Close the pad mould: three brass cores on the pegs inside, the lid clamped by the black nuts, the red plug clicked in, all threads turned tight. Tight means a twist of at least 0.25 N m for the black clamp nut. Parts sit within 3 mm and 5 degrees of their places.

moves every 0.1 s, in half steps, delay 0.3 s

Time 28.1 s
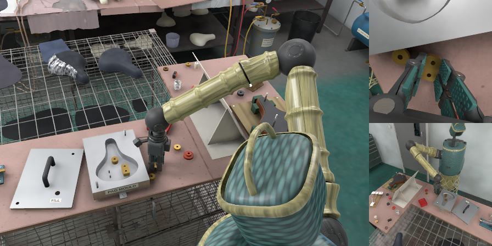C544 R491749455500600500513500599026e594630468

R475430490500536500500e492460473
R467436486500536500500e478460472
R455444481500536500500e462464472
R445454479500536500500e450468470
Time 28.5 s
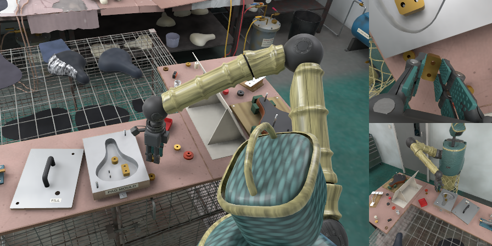C544 R488734454500600500532500595026e595623463

R436472476500536500500e437474470
R431482475500536500500e430478471
R430492474500536500500e427484471
R430500474500536500500e427488471
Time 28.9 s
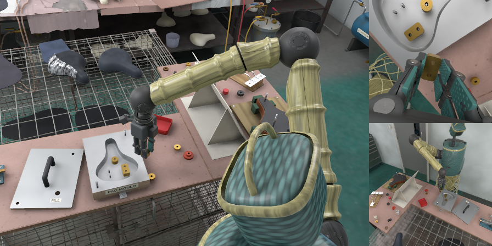C544 R478725451500600500554500584026e588617458

R431508472501536502500e425494472
R435518474501536502500
R441532477501536502500
R449542481498536501500
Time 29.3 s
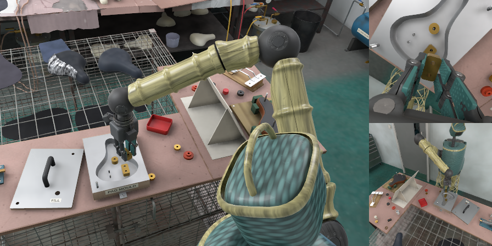C544 R463724445501600500575500566026e572613452

R464546486498532501500
R481544493501524502500e464512492
R495534497501514502500
R499522498500506500500
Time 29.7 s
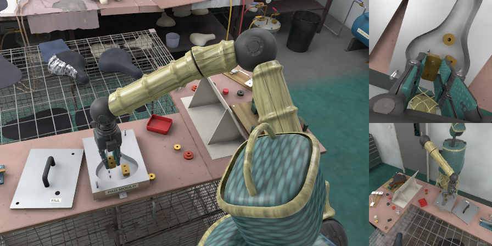C544 R450732440500600499590500544026e556614446

R500510500500502500500
hold
hold
hold
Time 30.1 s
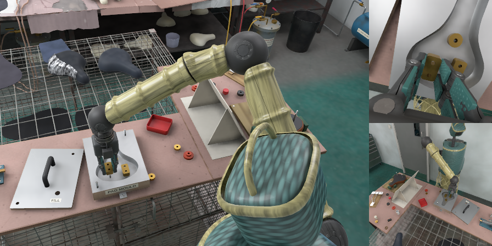C544 R449739440500600500594500535026e550616445

R502510499
R502522499
R502524499
R502518499
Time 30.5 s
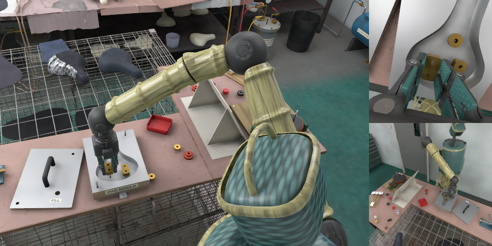C544 R449740440500600500594500535026e549616445

R500516497
R499516498
R500512500
hold
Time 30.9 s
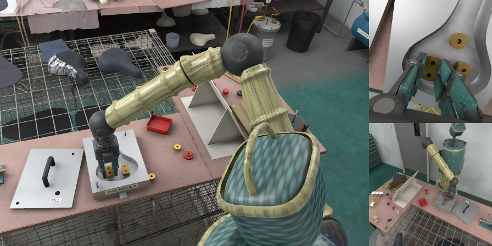C544 R449745439500600500594500535026e547618445

hold
R500502500500500500510
hold
hold
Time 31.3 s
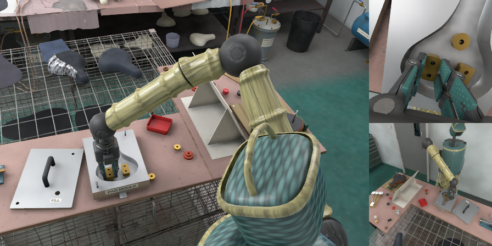C544 R449746440500600500594500535026e547618445

hold
hold
hold
R497478500e510494502
R490452498e513486497
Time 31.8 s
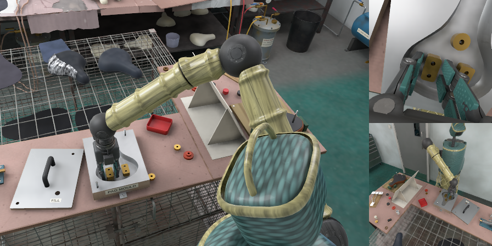C544 R449746440500600500594500535036e546618445

R470436497500506500500e501482486
R449434496500512500500e483488478
R427446495500514500500e461500473
R410460494500514500500e441514472
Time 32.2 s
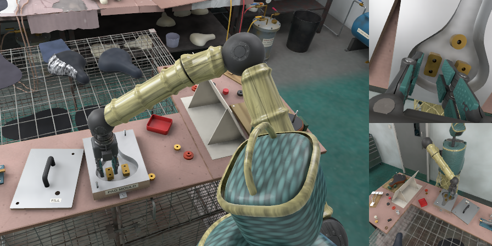C544 R447739439500600500594500534036e548617445

R401478493500514500500e427526471
R398490493500514500500e421534470
R397498491501514502500e420540469
R401500493501514502500e421544468
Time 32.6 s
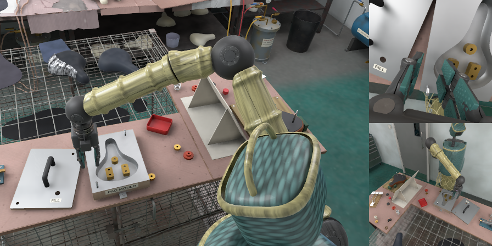C544 R428728438500600500597500523036e536618438

R411504492501512502500e428546469
R421506494501510502500
R435508495501510502500
R452510497501508502500
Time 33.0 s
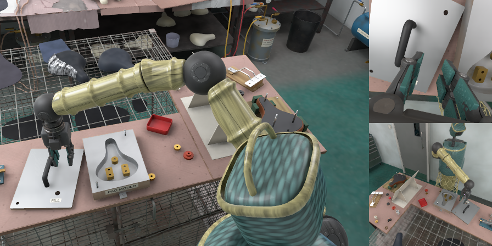C544 R408728437501600500599499514036e522626433

R469512498
R484512500
R494508500
hold
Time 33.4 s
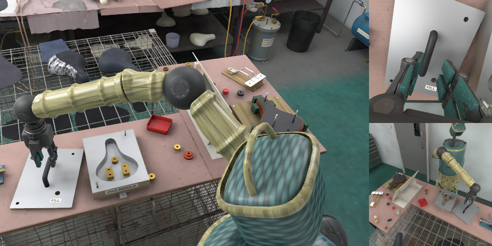C544 R396730436501600500600499507036e510634427

hold
hold
R500516503
R500534503
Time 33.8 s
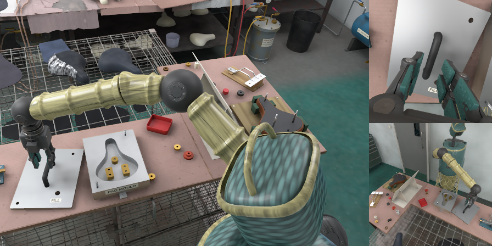C544 R394731436500600500600500508036e508637426

R500542503
R501538502e495522512
R500528500e498518510
R500520500
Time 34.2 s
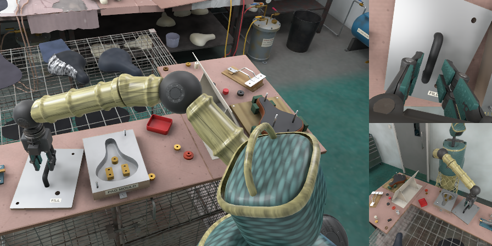C544 R394737437500600500600500508036e507639427

R499510498
hold
hold
hold
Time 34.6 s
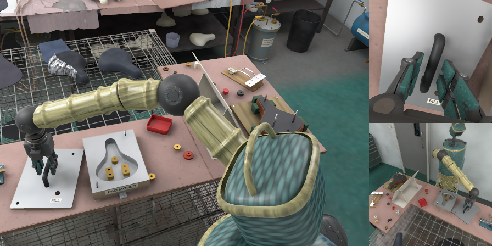C544 R394742437500600500600500508036e507642428

R500500500500500500464
hold
hold
hold
hold
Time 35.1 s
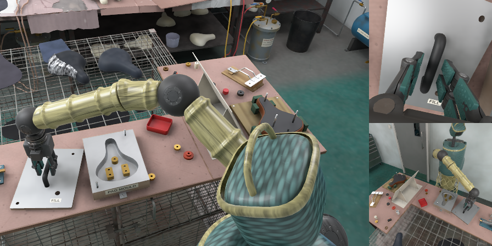C544 R394742437500600500600500508030e506642428

hold
R500486500
R497462497
R495426497500496500500
R496390498500492503500e516460491
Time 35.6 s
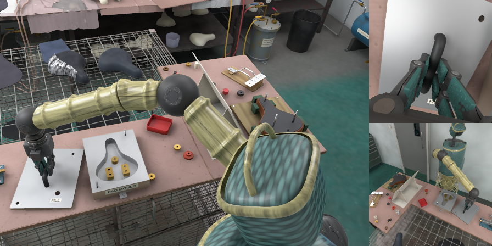C544 R394742437500600500600500507017e506642428

R514374504500490503500e533448501
R544388514501490502500e556436515
R573420526501490502500e575432528
R594456532500490500500
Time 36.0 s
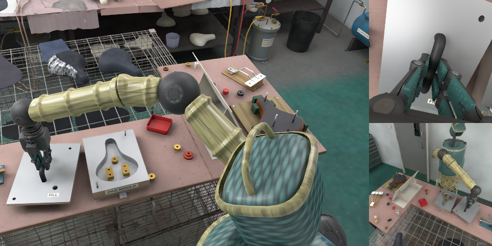C544 R393728436501600499599499512017e510635427

R604478534500490500500
R607486534500490500500e593456543
R607486534499490498500e592466545
R608486536499490498500e592468539
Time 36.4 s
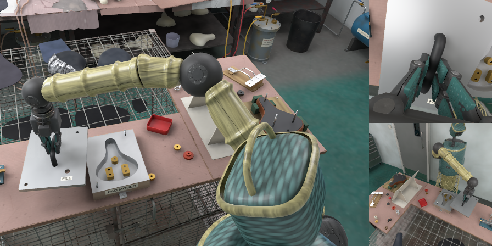C544 R410715442500600500598500521017e528621434

R601488534500492500500e587472533
R594488529500492500500
R579490524499492498500
R564498519500494500500
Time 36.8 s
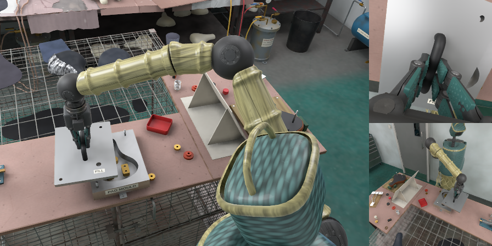C544 R433715450500600500596500529017e548615443

R543502513500496500500
R527502506e519504513
R511500501
hold
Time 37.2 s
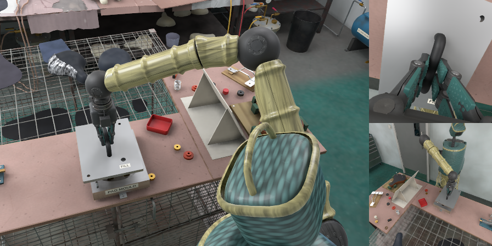C544 R447716454499600500594501534017e559612446

hold
hold
hold
hold
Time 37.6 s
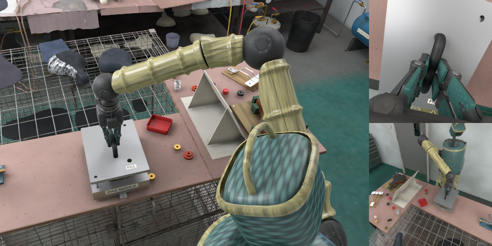C544 R451719456500600499594500535017e561613448

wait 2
R500500497
R500512497
R502516499
R502510499
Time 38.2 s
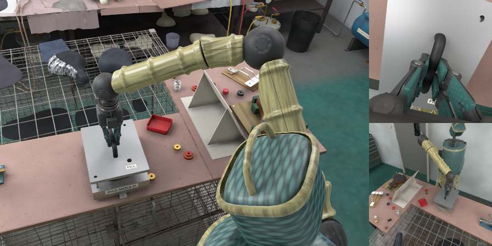C544 R451719456500600500594500535017e561613448

hold
R502490496
hold
hold
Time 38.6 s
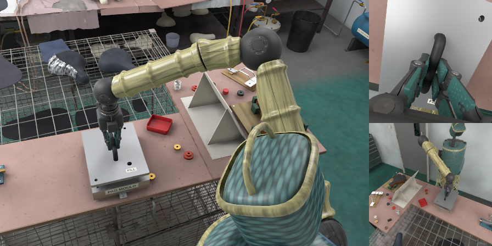C544 R451724456500600500594500535017e560614448

R502506499
R502520499e491512508
R500520497e489514509
R500510500
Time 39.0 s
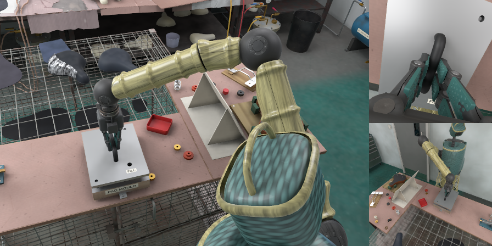C544 R451725455500600500594501535017e559615448

R502498499
hold
hold
hold
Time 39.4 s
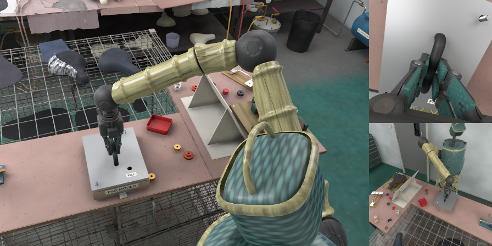C544 R451731456500600500594500535017e558617450

R500500497500500500529
hold
hold
R502502499
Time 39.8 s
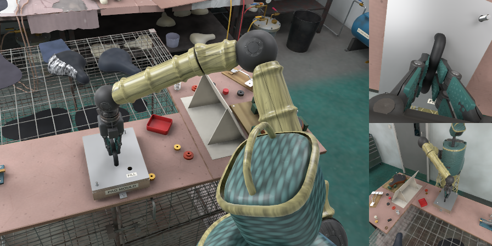C544 R451731456500600500594500535017e557617450

hold
hold
hold
hold
